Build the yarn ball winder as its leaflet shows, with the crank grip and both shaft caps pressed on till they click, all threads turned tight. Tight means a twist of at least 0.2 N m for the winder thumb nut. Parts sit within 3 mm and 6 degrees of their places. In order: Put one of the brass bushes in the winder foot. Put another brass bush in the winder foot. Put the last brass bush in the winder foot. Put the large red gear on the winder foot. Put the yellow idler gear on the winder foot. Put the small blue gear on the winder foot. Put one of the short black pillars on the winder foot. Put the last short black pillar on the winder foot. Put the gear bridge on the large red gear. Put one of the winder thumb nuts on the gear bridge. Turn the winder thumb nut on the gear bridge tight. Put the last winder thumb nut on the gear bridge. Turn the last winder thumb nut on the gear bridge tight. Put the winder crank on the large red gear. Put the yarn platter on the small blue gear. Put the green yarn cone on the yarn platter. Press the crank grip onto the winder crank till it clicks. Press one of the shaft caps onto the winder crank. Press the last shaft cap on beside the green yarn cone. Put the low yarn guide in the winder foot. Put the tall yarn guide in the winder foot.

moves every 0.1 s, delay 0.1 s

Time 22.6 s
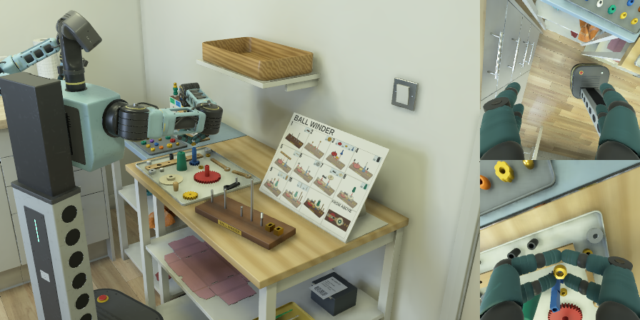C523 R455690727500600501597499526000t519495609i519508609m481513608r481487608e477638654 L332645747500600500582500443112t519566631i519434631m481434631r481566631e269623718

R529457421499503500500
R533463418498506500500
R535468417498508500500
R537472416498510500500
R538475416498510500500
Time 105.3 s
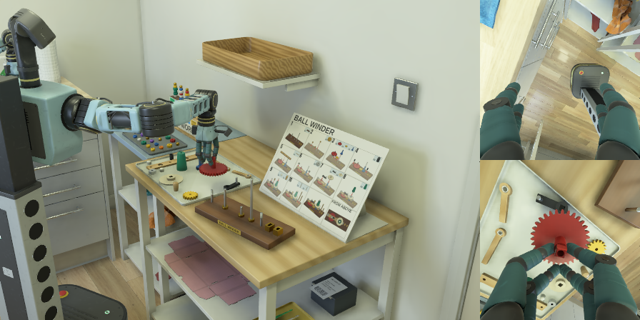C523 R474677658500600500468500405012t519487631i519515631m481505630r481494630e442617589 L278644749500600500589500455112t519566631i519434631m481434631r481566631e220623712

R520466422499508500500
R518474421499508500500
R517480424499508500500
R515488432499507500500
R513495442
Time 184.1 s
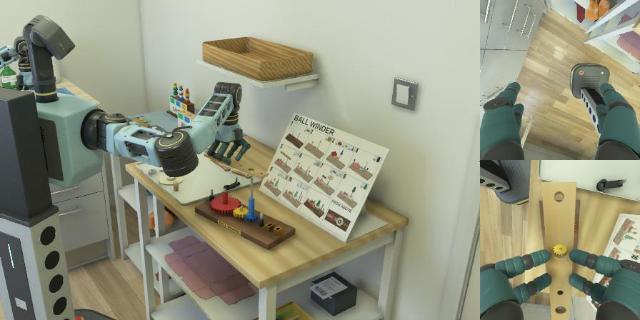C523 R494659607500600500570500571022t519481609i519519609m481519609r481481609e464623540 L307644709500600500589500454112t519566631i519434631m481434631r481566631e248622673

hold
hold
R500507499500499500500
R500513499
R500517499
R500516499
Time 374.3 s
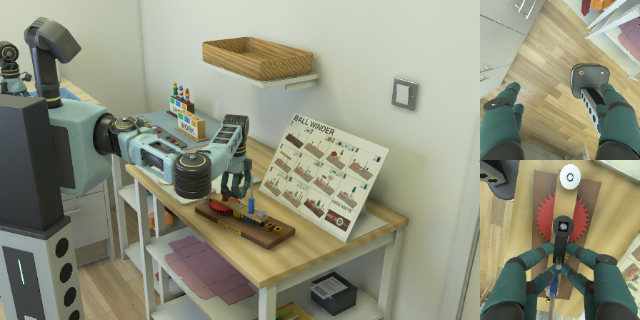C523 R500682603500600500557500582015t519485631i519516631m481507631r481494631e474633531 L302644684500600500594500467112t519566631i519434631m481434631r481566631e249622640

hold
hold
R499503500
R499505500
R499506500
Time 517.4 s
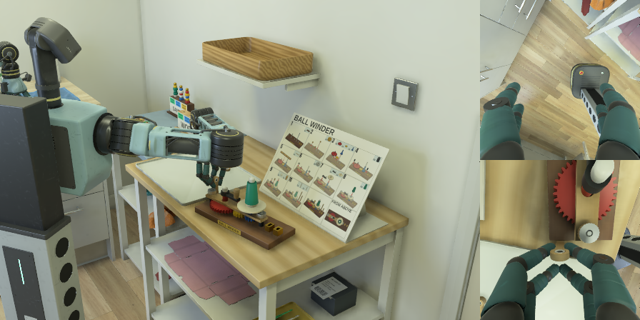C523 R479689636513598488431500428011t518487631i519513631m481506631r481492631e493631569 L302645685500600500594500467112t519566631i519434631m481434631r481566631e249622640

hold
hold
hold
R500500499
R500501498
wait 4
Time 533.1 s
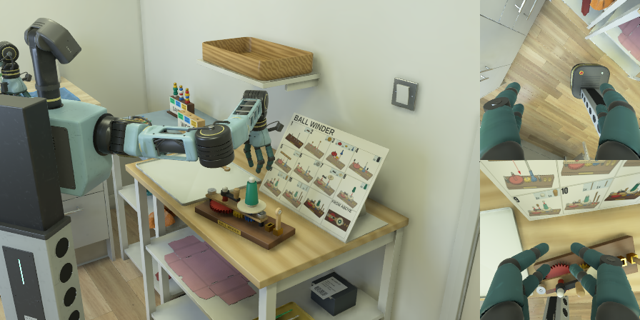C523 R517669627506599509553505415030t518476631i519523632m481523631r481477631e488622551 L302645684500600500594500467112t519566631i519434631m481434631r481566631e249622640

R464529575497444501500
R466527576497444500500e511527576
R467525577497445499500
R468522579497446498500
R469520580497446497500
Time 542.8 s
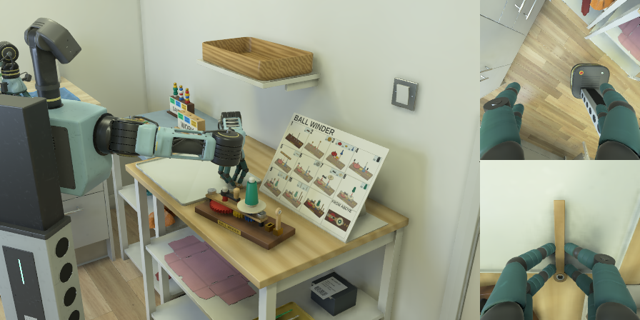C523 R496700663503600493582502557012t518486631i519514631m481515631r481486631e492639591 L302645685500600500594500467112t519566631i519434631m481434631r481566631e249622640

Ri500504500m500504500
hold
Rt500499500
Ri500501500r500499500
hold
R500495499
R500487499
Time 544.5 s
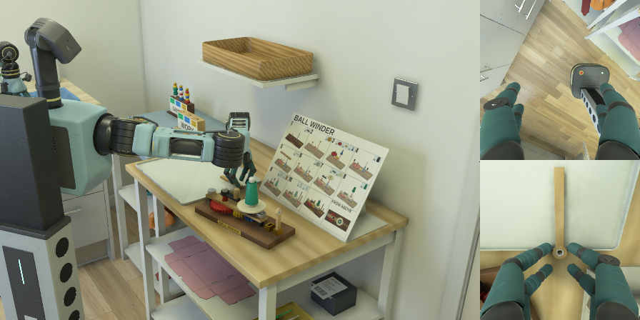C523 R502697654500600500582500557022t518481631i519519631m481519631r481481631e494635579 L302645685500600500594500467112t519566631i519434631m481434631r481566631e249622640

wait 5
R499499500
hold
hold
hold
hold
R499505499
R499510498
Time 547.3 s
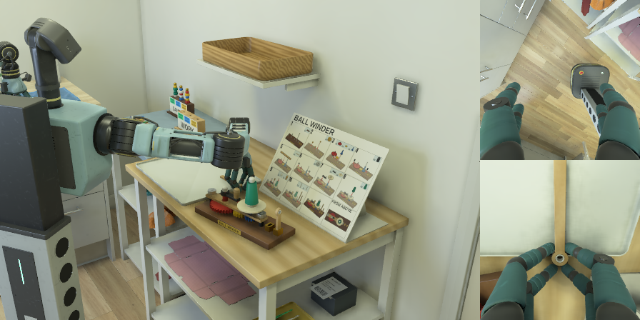C523 R502701654500600500582500557012t519486631i519514632m481509631r481489631e494636579 L302645685500600500594500467112t519566631i519434631m481434631r481566631e249622640

Rr500504500
Rt500499500r500504500
Ri500498499r500501499
Rt500502499i500495498m500496498r500503498
hold
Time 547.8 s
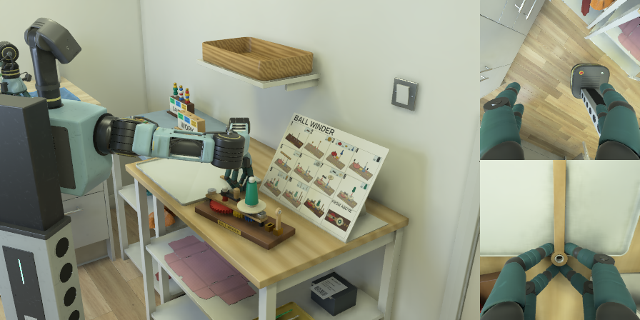C523 R502702654500600500582500557012t519485631i519513631m481506631r481492631e494636579 L302645685500600500594500467112t519566631i519434631m481434631r481566631e249622640

Rt500502500r500503499
hold
hold
hold
R499495499
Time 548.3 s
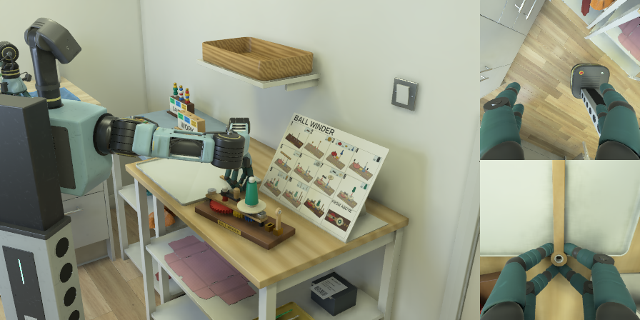C523 R502702654500600500582500557011t519485631i519513631m481505631r481492631e494636579 L302645685500600500594500467112t519566631i519434631m481434631r481566631e249622640

R499489499
R499480499
R499474499500502500500
R497472498498511499500
R493472498497523499500
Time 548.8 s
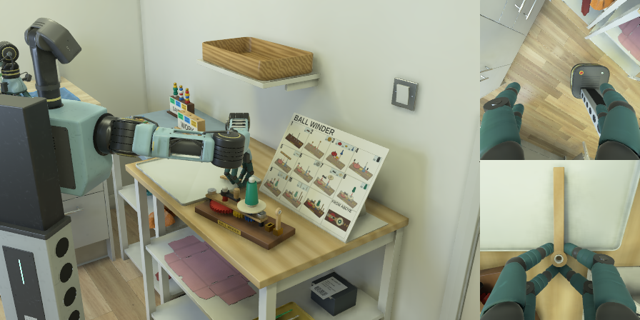C523 R502696654500600500583500556011t519485631i519513631m481505631r481492631e494635578 L302645685500600500594500467112t519566631i519434631m481434631r481566631e249622640

R488471497495537498500
R482470496493547498500
R477468496492554499500
R473469496491558500500
R471471496491559501500
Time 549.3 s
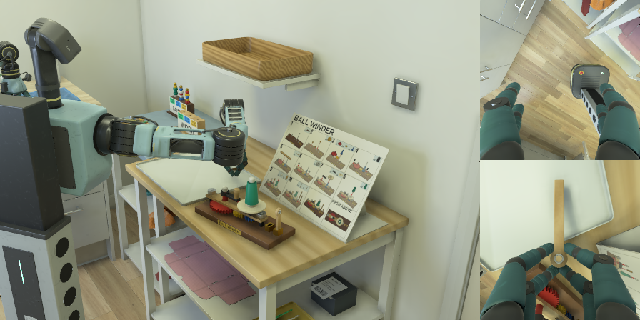C523 R496685653500600492600500508011t519485631i519512631m481505631r481492631e494634581 L302645685500600500594500467112t519566631i519434631m481434631r481566631e249622640

R468473496491559502500e500495512
R466477496491559504500
R464480497492560505500
R463485497493560507500
R463489497493560508500
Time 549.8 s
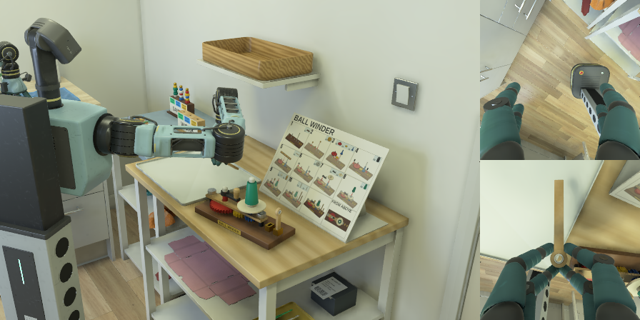C523 R484676652487598486577501436011t519485631i519512631m481505631r481492631e494633584 L302645685500600500594500467112t519566631i519434631m481434631r481566631e249622640

R464495497495560509500
R465500498496559509500
R467505497498559510500
R469509497499559510500
R473514497501558510500
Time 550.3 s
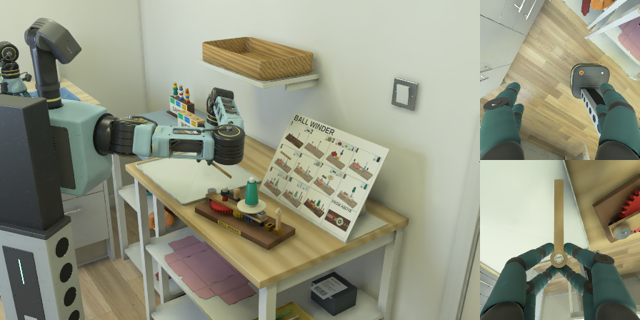C523 R470675652470595497511500401011t519485631i519512631m481505631r481492631e494632579 L302645685500600500594500467112t519566631i519434631m481434631r481566631e249622640

R477518497502557510500
R483521497503553509500
R488521498504547508500
R493519498504536506500
R496516499503525504500
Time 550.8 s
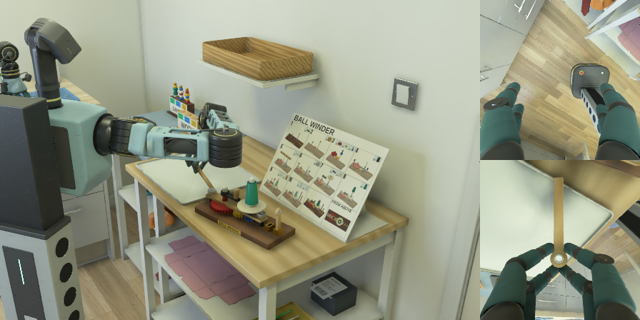C523 R462682651467591524441500419011t519485631i519512631m481505631r481492631e492628563 L302645684500600500594500467112t519566631i519434631m481434631r481566631e249622640

R498511499502515503500
hold
hold
hold
hold
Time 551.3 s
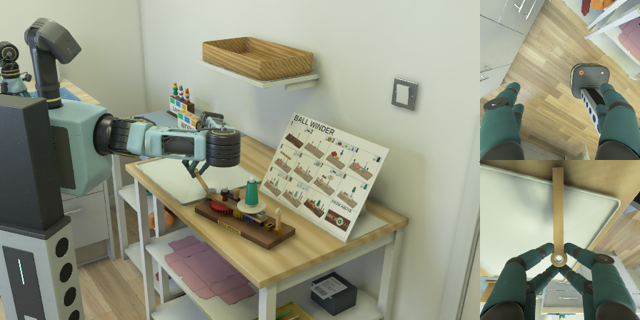C523 R462685652468590530431500428011t519485631i519512631m481505631r481492631e492627560 L302645685500600500594500467112t519566631i519434631m481434631r481566631e249622640

hold
R503499496
R506499493
R509498490
R510497489499500499500
R511492488495500494500
R512487488490500489500
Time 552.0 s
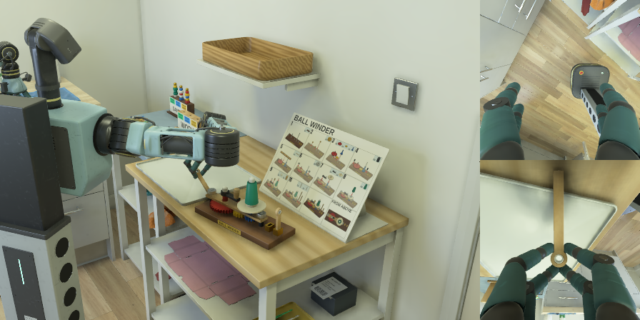C523 R464685649468590530431500428011t519485631i519512631m481505631r481492631e491625558 L302645685500600500594500467112t519566631i519434631m481434631r481566631e249622640

R514483486485500484500
R516482485482500481500
R518485483481500479500
R519488482480501479500
R520492481481501479500
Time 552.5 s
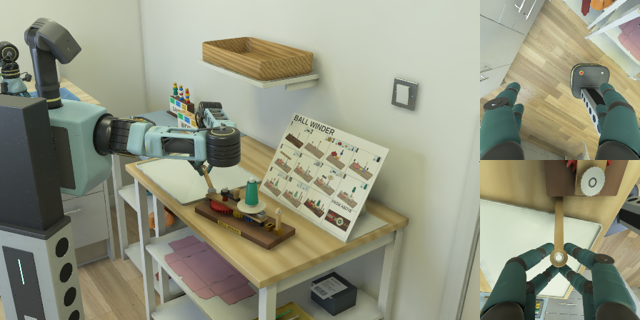C523 R470680644485598514431500428011t519485631i519512631m481505631r481492631e492626561 L302645685500600500594500467112t519566631i519434631m481434631r481566631e249622640

R520495480481501480500
R518498482483500483500
R515499485486500486500
R510500490
R505500494495500494500
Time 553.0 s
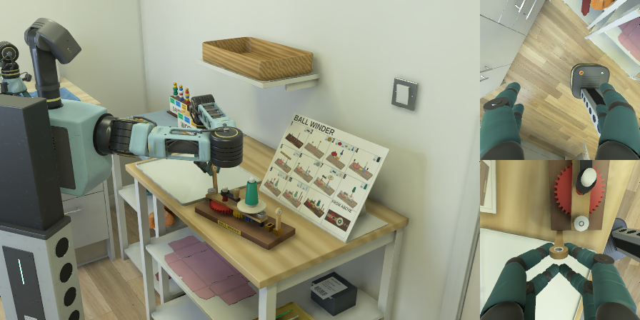C523 R478678637509599491431500428011t519485631i519512631m481505631r481492631e493630569 L302645685500600500594500467112t519566631i519434631m481434631r481566631e249622640

hold
hold
hold
hold
R498495501
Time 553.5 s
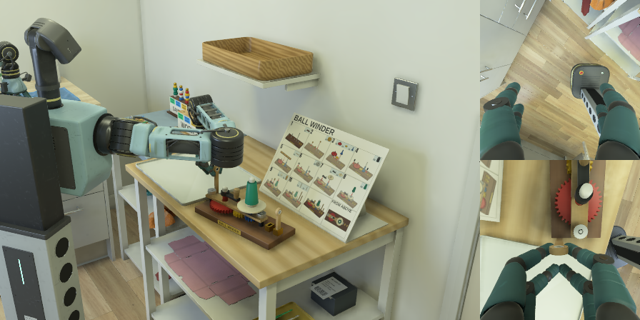C523 R479678635514598487431500428011t519485631i519512631m481505631r481492631e494630570 L302645685500600500594500467112t519566631i519434631m481434631r481566631e249622640

R497490502
R499485501
R502483500
R509483496
R516483492
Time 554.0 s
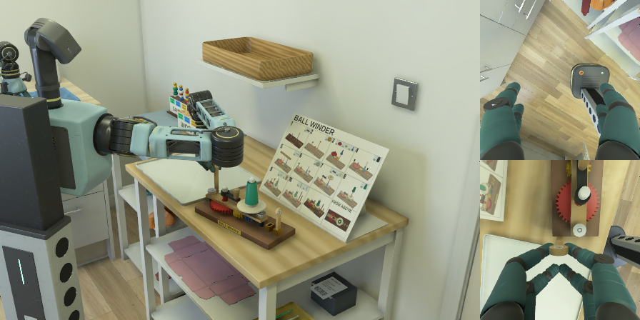C523 R479674636514598487431500428011t519485631i519512631m481505631r481492631e494630571 L302645685500600500594500467112t519566631i519434631m481434631r481566631e249622640

R528480487
R540475481
R553469474501500503500
R563465466501500506500
R569465457503500510500
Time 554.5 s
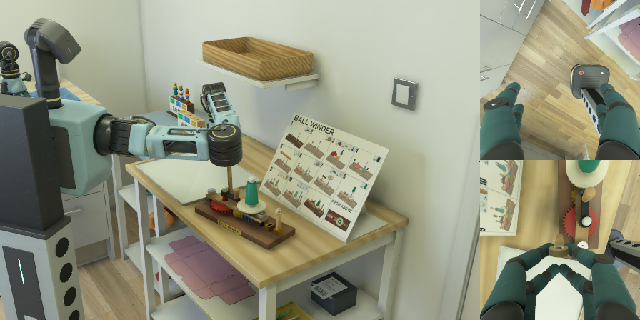C523 R492666631512598487431499428011t519485631i519512631m481505631r481492631e493627564 L302645685500600500594500467112t519566631i519434631m481434631r481566631e249622640

R571468449504499512500e487487463
R569471442505499514500
R565475436505499515500
R557484428505499516500e486487474
R548493423505499516500e483478474
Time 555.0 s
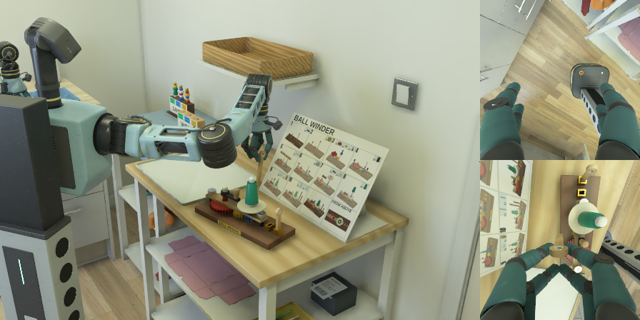C523 R518654611495600493432491427011t519485631i519512631m481505631r481492631e488621551 L302645684500600500594500467112t519566631i519434631m481434631r481566631e249622640

R536505421505499516500e480471474
R525515425504499514500e480468478
R516524438504500512500e484474485
R509530453503500510500
R505529470
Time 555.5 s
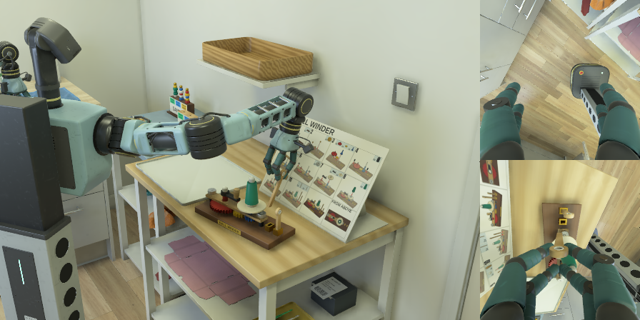C523 R529658585475597499436482425011t519485631i519512631m481505631r481492631e482613542 L302644684500600500594500467112t519566631i519434631m481434631r481566631e249622640

R502525482501500504500
R500516491
hold
R499503499
hold
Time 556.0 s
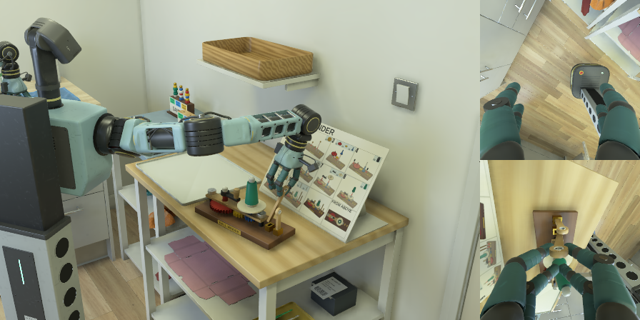C523 R530666579470595500437480425011t519485631i519512631m481505631r481492631e480611541 L302645684500600500594500467112t519566631i519434631m481434631r481566631e249622640

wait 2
R500501500500499500500
R501503500
R501505500
R501506500
R500505500
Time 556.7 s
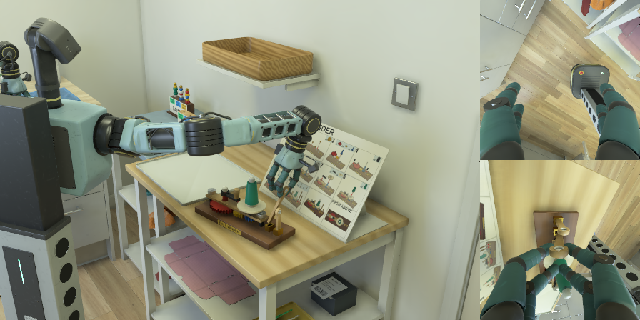C523 R531667579470595500437480425011t519485631i519512631m481505631r481492631e481612542 L302645684500600500594500467112t519566631i519434631m481434631r481566631e249622640

R500504500
hold
hold
R499500499
R499500499
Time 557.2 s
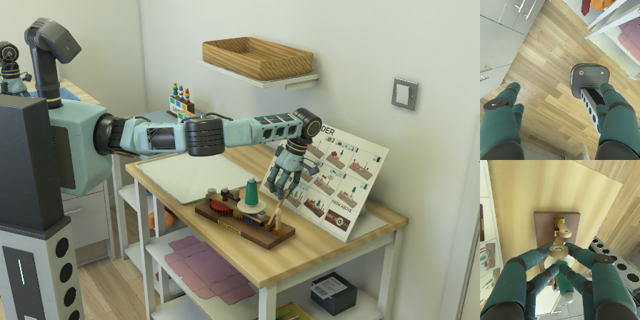C523 R531668579470595500437480425011t519485631i519512631m481505631r481492631e481612542 L302645684500600500594500467112t519566631i519434631m481434631r481566631e249622640

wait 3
R500500500
R500500500500500499500
R501500500
R500500500499500498500
R499500501499501497500
R497500501499501497500
R496500501499501496500
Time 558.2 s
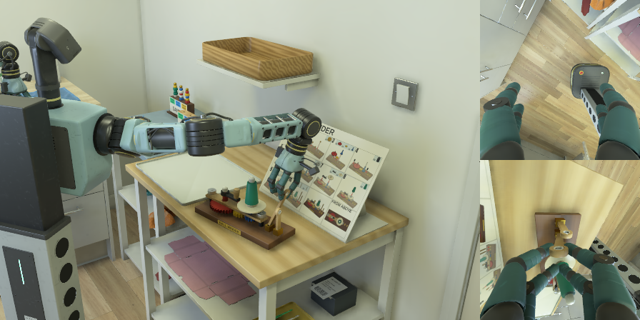C523 R531669579471596500437481425011t519485631i519512631m481505631r481492631e481612542 L302645684500600500594500467112t519566631i519434631m481434631r481566631e249622640

hold
hold
hold
R499499499
hold
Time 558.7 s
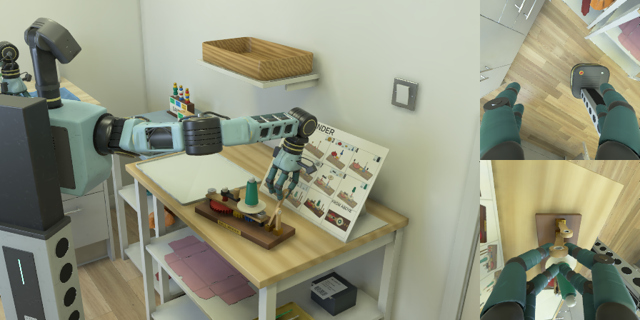C523 R531669580474597499436482426011t519485631i519512631m481505631r481492631e480611540 L302645684500600500594500467112t519566631i519434631m481434631r481566631e249622640

hold
R497499500499500498500
R496499500499500496500
R493499501499501492500
R490499501499501488500
R486499501498502486500
R485500501498502485500
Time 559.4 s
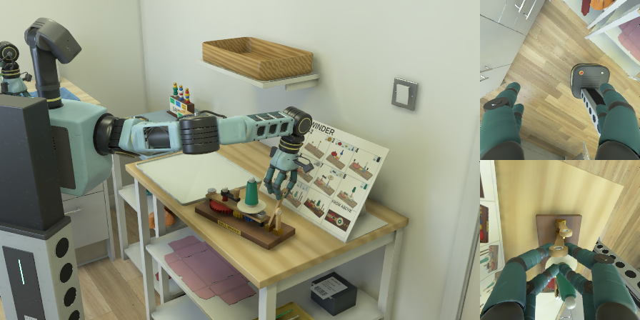C523 R529669580481598498434485426011t519485631i519512631m481505631r481492631e477609538 L302645684500600500594500467112t519566631i519434631m481434631r481566631e249622640

R484501501498502484500t500503499i500498500
R484502501499501484500
R485503501499501486500
R487503501499500489500
R491502501500500493500
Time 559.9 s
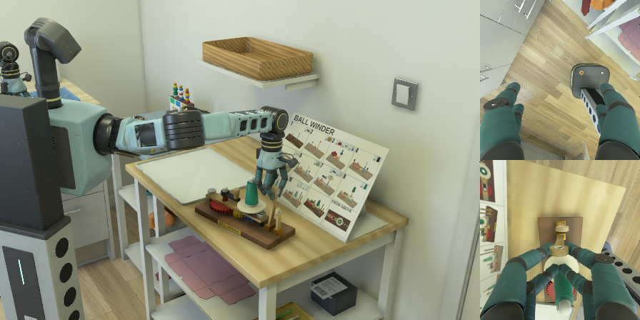C523 R524670580503600495431498428011t519486631i519513631m481505631r481492631e468603530 L302645684500600500594500467112t519566631i519434631m481434631r481566631e249622640

hold
hold
hold
hold
R499502500500499499500
R497504500500499498500
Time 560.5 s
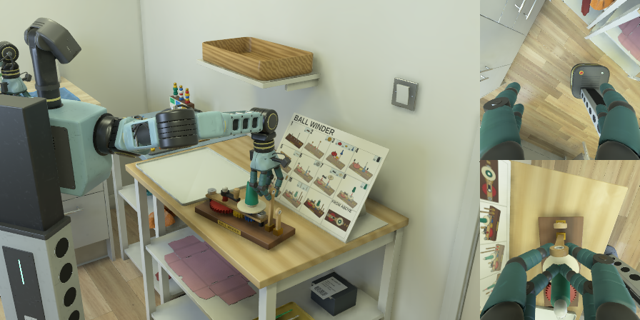C523 R522670581507600495431501428011t519486631i519513631m481505631r481492631e466603529 L302645684500600500594500467112t519566631i519434631m481434631r481566631e249622640

R496506501499499497500
R496507501500499497500
R497507501500500497500
R498507501
hold
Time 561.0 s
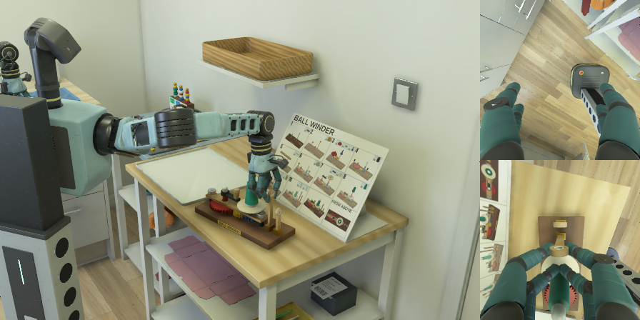C523 R521672581510599495432503427011t519486631i519513631m481505631r481492631e465602529 L302645684500600500594500467112t519566631i519434631m481434631r481566631e249622640

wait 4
Rt500501499m500498499r500502499
Rt500501500i500499500m500499500r500501500
Rt500499500i500501500m500501500r500499500
Rt500497500i500503500m500503500r500497500
Rt500495500i500506500m500505500r500495500
Rt500484500i500516500m500522500r500481500
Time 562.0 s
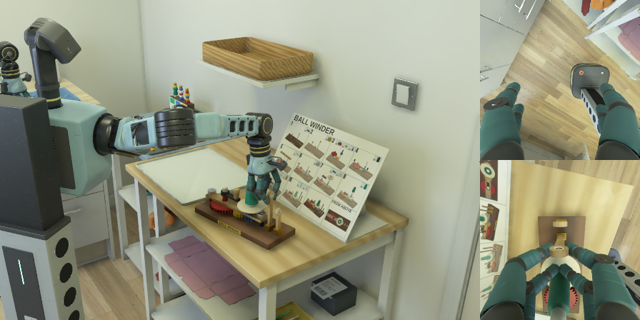C523 R521674581511599495431504427013t519485631i519514632m481506631r481491631e465602529 L302645684500600500594500467112t519566631i519434631m481434631r481566631e249622640

Rt500474500i500526499m500533500r500470500
Rt500471500i500528499m500536500r500467500
Rt500482500
hold
Ri500505500
